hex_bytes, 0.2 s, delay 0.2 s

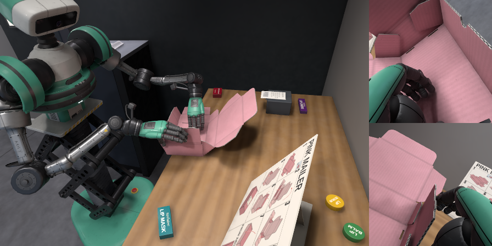R -93 547 688, 52 85 12, 85 -49 -18, 94, tips 16 -8 124, 21 101 126, 4 101 125, -12 102 122, -28 101 104. L -16 630 883, 1 100 3, 11 -3 99, 47, tips 15 -16 124, 21 -78 125, 4 -77 125, -13 -79 121, -27 -81 109. Base. Camera 649, -5 57 82, 100 9 0

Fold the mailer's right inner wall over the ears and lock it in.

8256C67DF76F7BB83305980080080080080080080080080080080080080080080080080080080080080082E800800800800800800800800800800800800800800800800800800
